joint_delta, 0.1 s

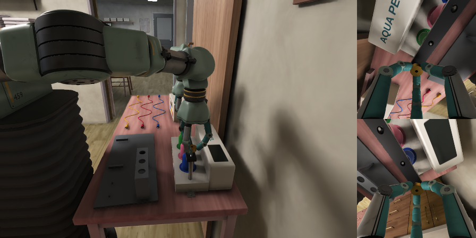R joints 102 16 -112 66 -101 95 -103, 613 -124 163, 0 -3 -100, 51 -86 2, 22, tips 0 -17 146, 16 10 145, -17 10 146. L joints 88 20 -83 67 124 -116 145, 612 131 158, 0 0 -100, -50 -87 0, 21, tips 0 18 145, 16 -9 145, -16 -9 145. Torso joints 365. Base. Camera 528 -599 475, 8 91 -42, 100 -8 2

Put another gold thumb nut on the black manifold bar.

R493496496498495494506485t500516492i477490487m524487485 L493500498504488507500486t500480489i474514483m526515482
